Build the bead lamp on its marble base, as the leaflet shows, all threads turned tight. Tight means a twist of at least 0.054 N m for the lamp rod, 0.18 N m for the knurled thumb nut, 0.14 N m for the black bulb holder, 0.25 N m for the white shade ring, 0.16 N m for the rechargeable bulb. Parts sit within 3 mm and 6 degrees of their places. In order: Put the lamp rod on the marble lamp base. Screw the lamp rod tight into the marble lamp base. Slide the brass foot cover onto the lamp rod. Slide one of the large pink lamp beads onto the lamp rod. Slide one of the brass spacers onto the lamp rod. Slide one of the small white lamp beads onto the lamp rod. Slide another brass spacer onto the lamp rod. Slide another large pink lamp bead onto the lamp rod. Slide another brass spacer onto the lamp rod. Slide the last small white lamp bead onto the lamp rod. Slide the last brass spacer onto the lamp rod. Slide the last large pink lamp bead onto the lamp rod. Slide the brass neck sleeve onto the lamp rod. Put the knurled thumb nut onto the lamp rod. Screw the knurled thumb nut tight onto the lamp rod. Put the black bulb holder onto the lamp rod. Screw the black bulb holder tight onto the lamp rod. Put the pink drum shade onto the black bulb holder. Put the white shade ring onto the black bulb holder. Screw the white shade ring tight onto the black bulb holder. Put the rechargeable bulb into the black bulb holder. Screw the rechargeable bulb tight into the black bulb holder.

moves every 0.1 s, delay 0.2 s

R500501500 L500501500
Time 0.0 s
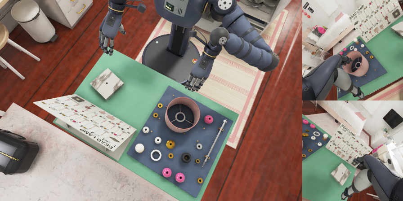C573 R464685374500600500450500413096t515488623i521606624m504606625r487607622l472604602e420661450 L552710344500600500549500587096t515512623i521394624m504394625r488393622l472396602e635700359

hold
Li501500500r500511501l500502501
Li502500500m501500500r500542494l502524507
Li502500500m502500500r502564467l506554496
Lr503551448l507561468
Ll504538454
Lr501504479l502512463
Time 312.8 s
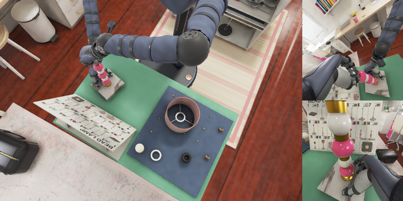C573 R435760360545581463436500423059t516496624i515597625m506543575r490541566l478539559e424688469 L438696357500600500597500476019t521471624i525435625m505438624r491459557l479460552e529617322

Rt491513501 L498502500501511500500e505518492
L499502500501522500500t494466485r499498499e508539486
L499502499500528500500e507548487
L499502499500534500500e499553493
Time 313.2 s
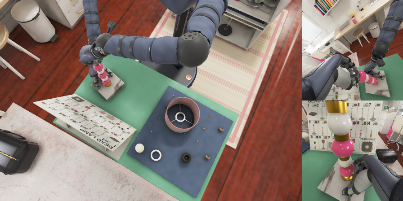C573 R435760360545581463436500423059t516497625i515597625m506543575r490541566l478539559e424687468 L438696357500600500596500471020t520471624i524436625m506437625r490459556l478458551e529620321

L499502499500541499500t493466485
Ri498498501 L499503499501546499500
L499503500500549500500
L499502499500541501500
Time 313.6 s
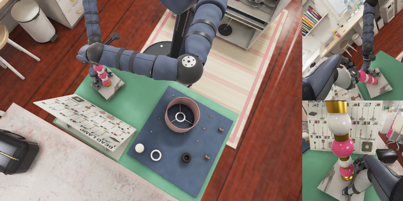C573 R435760360545581463436501423059t516497625i515597625m506543575r490541566l478539559e424687468 L438696357500600500571499430020t520471624i524435626m505437625r490457556l478458551e528640318

Rt490512500 L499502499501523500500t491466485
L498502498i497517494
hold
Rt491511500
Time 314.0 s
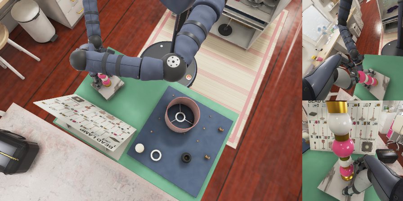C573 R435760360545581463436500423058t516497625i515597626m506543575r490541566l478539559e424687468 L439696357500600501524501403019t520471624i524438625m506436625r490457556l478458551e518646323

Ri499498500 L497503498499507500500t490466485i498516494m500516493
L497503497499522500500
L496502497499527500500e474496516
L494502498499516501500t490467485i498512495
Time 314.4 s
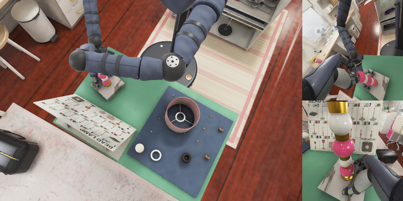C573 R435760360545581463436500423058t516497624i515597626m506543575r490541566l478539559e424687468 L439696357500600501521501402019t519471624i523438625m506436625r490457556l478458551e517646323

Ri499497500
Rt491511501 L494503498499501500500t489469485i499510496m499518491
hold
Rt491512501
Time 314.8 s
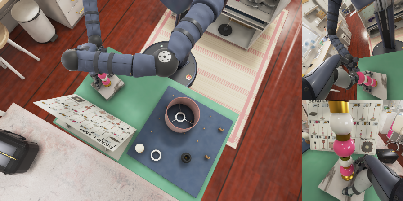C573 R435759360545581463436500423058t516498624i515598625m506543575r490541566l478539559e424687468 L440696357500600501497501400015t519469624i523442624m506435625r490457556l478458551e511646327

Ri500496500
Rt491511500i500496501 Lt495483494i499505498m500511496
Lt499499500i499500500m500501500
L493503498499499501500t500502500i500498500m500499500
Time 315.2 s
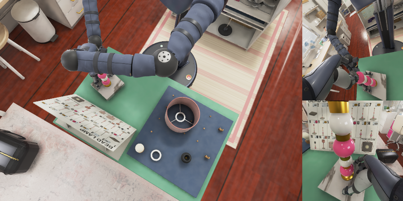C573 R435759360545581463436501423058t516498625i515598625m506543575r490541566l478539559e423687468 L440696357501600501496501400015t519468623i524443624m506434625r490457556l478458551e511646327

Rt491510500 Lt498502500i500497500m500497500
L494503498499498500500t497502500i500497500m500496500
Ri499496501 Lt495504500i500494500m500496500r500501502l500501501
Rt490510500i499496501 L496503498499488500500t494503500i499492501m500498500r500501504l500501504
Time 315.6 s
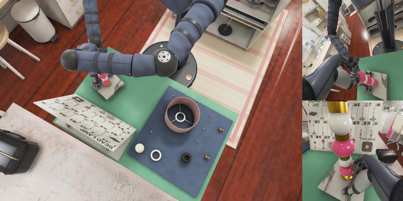C573 R435760360545581463436500423058t516498625i515598625m506543575r490541566l478539559e424687468 L439696357500600501497501400022t522473624i524439624m506433625r490457556l478458551e511646327

L497503498499466500500t494502500i499492501l500501503
L499503497499451500500t494501500i500496501r500501506l501501505e541490476
L500503497500449500500r500500504l500500503
L499502498501454501500t500499500i500501500r500500503l500500503e532476486
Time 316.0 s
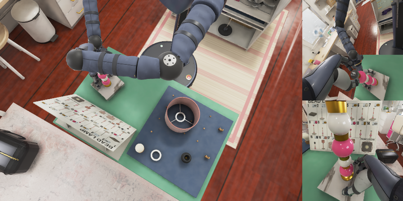C573 R435760360545581462436500423059t516497624i515597626m506543575r490541566l478539559e424688469 L438696357501600500529499404032t515477624i524430625m506430625r490458560l478459554e516646324

L498502499501471501500t502499500r500500502l500500502
Ri499497500 Lr500500502
L498503498500498500500
Lr500501501l501500501
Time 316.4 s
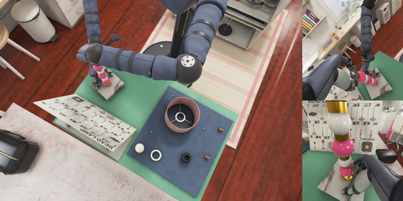C573 R435760360545581463436500423058t516497625i515597626m506543575r490541566l478539559e424688469 L438696357500600500574500432032t514477624i524430626m506430625r490459564l478460558e529639318

Rt490511500 Lr500501501
L499502498t500496500i500505500m500505500r500501501l501501501
L498502497t500495500
L498503496i500506500m500505500
Rt490512501 L498503496t500501500m500506500
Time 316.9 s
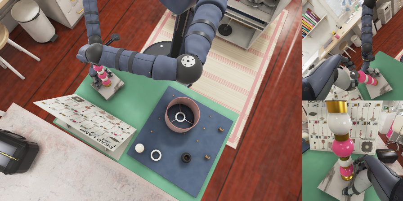C573 R435760360545581463436500423059t516497624i515597625m506543575r490541566l478539559e424688469 L438696357500600500574500433030t515476624i524431626m506431625r490460566l479460559e529638317

Lt500494499i499504499m500503499
Ri498496501 Lt502478493i498511496m500510495r500499498l500500498
Lt504465486i497518493m499515492r500500497
Rt489512500 Lt505462483i497520492m499517491l501500497
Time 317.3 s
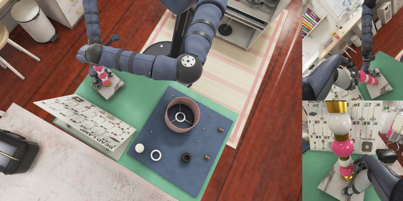C573 R435760360545581463436500423058t516497625i515597625m506543575r490541566l478539559e424688468 L438696357500600500574500433023t515473624i524435626m506435625r490460566l479461559e529639317

Rt489511500 L498502497500502500500m499518492r500500497
L498502498500514500500r500500497l501499497
Rt489510500 L498502498500527500500i497521492
L498502498500533500500t503464484r500500497l500500498
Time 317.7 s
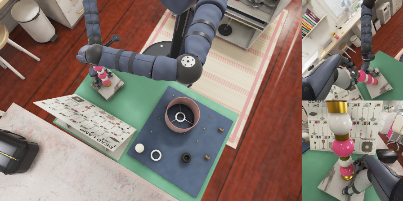C573 R435760360545581463436500423058t516498625i515597626m506543575r490541566l478539559e423688468 L438696357500600500568500427020t516471624i524435625m505436625r490460562l479461556e528640318

Ri499496500 L498502499500535499500m500516492l500500498e473506513
Rt489510500 L499502499500535499500
Ri499497500 L500502499500533500500t494465484m501513494r500499498l500499498
Rt489510500 L500502499500521500500t490466484i495523491r500499498
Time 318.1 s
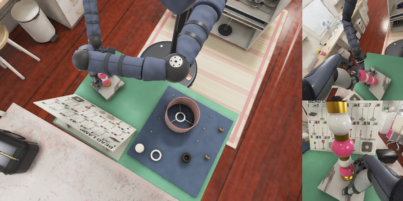C573 R435760360545581463436500423058t516497625i515597625m506543575r490541566l478539559e424688469 L438696356500600500531500405018t524470624i525434626m504439624r490460559l479460553e521644321

L500502499500509499500
Rt489510500 Lt485467485i496524491r500499499l500499499
Lt484467484
Rt489509500 Lt485467484i498521492m501515492l500499499
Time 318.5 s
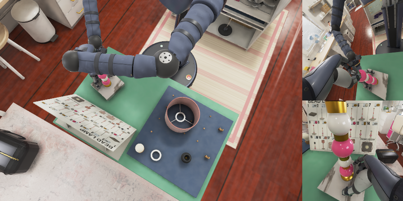C573 R435760360545581463436500423059t516497625i515597625m506543575r490541566l478539559e424688469 L438696357500600500507500400016t527468623i523434625m504439624r490459557l478459552e513646326

L498502498500501500500t485469485i496518493m501515492r499499499
L498502498500506500500t483472487i496516494m501514493
L498502498500512500500t482474489i497515495m501513495r500499499
Rt489508500 L497502498500515500500t483476490m501512495e485495510
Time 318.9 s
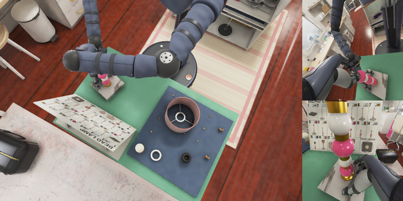C573 R435760360545581463436500423059t516497625i515597625m506543575r490541566l478539559e424687468 L438696357500600500506500400017t524469624i524436625m506436625r490458556l478458551e513646326

L496502498500515500500t484478491i498512496m500514495
L494502498500515500500t486479491i499507497
Rt489507499 L493502499500514500500t486480492m499515494
Rt489506499 L493502499500508501500t487482492i499505498m499516493
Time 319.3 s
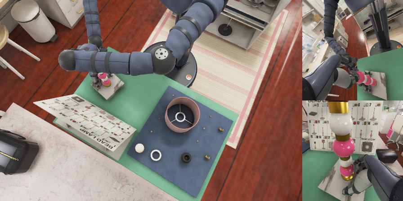C573 R435759360545581463436500423058t516498625i514598625m506543575r490541566l478539559e424687468 L440696356501600500486501401016t521468623i524440624m507434626r490457556l478458551e509645329

L493502499500503501500t489485493i499500500m499518492
Ri500496501 Lt489486494
hold
Rt489507500 Lt494490496m498513494
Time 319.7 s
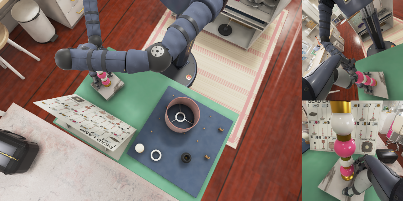C573 R435759360545581463436500423058t516497624i514597625m506543575r490541566l478539559e424687468 L440696356500600501475501403012t518465623i523443623m508433626r490457556l478458551e506645331

Rt490508500i500497501 Lt497496499m499505499
Lt500501500i500499500m500499500
L493502499499499500500t499502500i500498500m500498500
Lt498503500i500497500m500497500
Rt490509501 L493502500500499501500t498504500i500496500m500497500
L493500500t496511501i500489501m499493499r500500503l500502504
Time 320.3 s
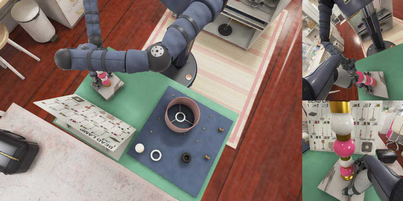C573 R435759360544581463436500423058t516497624i515597626m506543575r490541566l478539559e424688469 L439696356501600500475500403016t520467623i523442623m508430626r490457556l478458551e506645331

L494490501t495513501i500486502m499496499r500501504l500501503
L496480500t494513500i499487501m499498499r500502507l501502506
L499477499t498505501i500494501m499501500r500501504
Ri499498500 L500480498t500500501i500501500r499500504l500500503
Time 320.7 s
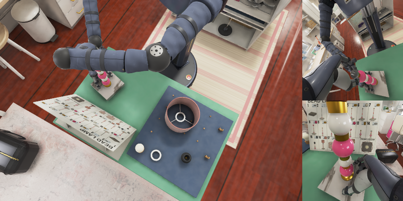C573 R435760360545581463436500423058t516497625i515597626m506543575r490541566l478539559e424688469 L438694357500600500476500403035t517477624i524430625m507424626r490458558l478460553e505644331

L499488498t501497500r500500502l500500502e501489500
Rt489508499 Li500502500r500500502l500500502
Ri499498500 Lr500500502
Rt489507499 Lr500500502
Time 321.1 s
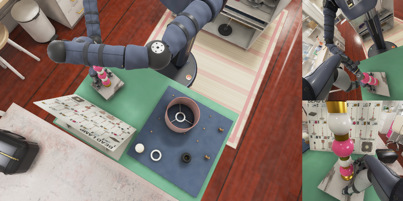C573 R435760360545581463436500423058t517498625i515597626m506543575r490541566l478539559e424687468 L438685357500600500476500403041t515482625i524425625m506425626r490459564l478460558e505640331

Lr500501501
Rt489507500 Lt500504501i499495501m500505498
Lt500513502i497485502m499518487
Lt500524501i495477501m499530467
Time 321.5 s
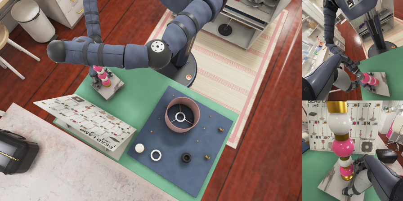C573 R435760360545581463436500423058t516497624i515597625m506543575r490541566l478539559e424688468 L438685357500600500476500403040t515480624i524426625m506425626r490459566l478461559e506639331

Lt500526498i494476498m500524458
Rt489508500 Lt500519497i494484496m501512465
Lm501502481
Ri498498500 Lm500500492
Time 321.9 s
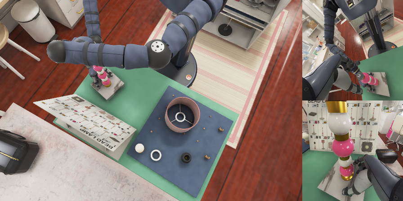C573 R435760360545581463436500423058t516497624i515597625m506543575r490541566l478539559e424688468 L438685357500600500476500403063t515506625i518400626m505456587r490460566l478461559e506640331

Li500497499m500500497
L499502498500499499500t500497501i500504501
L500501498501492498500t500489501i500512501
Rt490509501i499499501 L502500498502484498500i500512501
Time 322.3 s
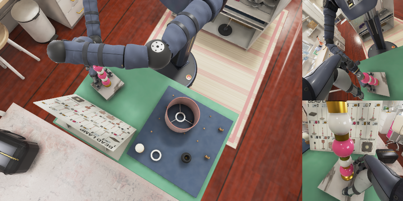C573 R435760360545581463436500423058t516497624i515597625m506543575r490541566l478539559e424688468 L438685357500600500476500403070t515512623i515396624m506456574r490460566l478461559e506640331

L506499497503474497500t500488500i500508499
L508498496503467495500t500491496i500508490e534497478
Re503506502 L509498496503462494500t500489489i500510484e538493478
L509499496504461494500t501488483i501510483e539492480
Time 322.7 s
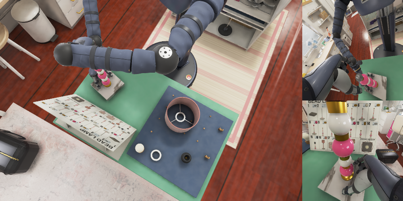C573 R435760360545581463436500423058t516498625i515597626m506543575r490541566l478539559e424687468 L440684356504600503505503400050t515498624i515411625m506457574r490460566l478461559e511640327

Rt490508499 L508499497504460495500t501491486i501508490e541492482
Rt489507499 L507497497504460495500i500504496e542488485
Ri498499499 L507499496505460496500t500496497i500503499e540487488
Rt489507500 L506501496506460497500t500499500e535484492
